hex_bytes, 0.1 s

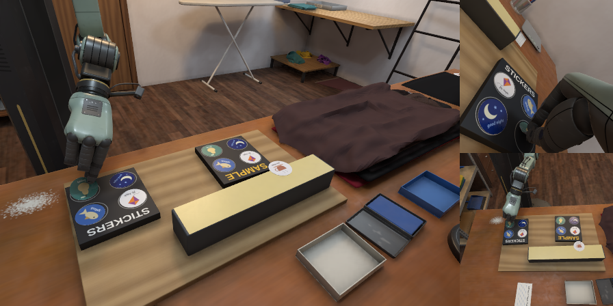R -274 386 445, -26 93 -27, 37 -16 -91, 0, tips 19 48 148, 23 61 150, 8 54 76, -14 52 68. Base. Camera 457, 3 58 82, 100 -6 0

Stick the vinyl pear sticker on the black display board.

8137F682D8907D97C1FEE800800800800800800800800800800800800800800800
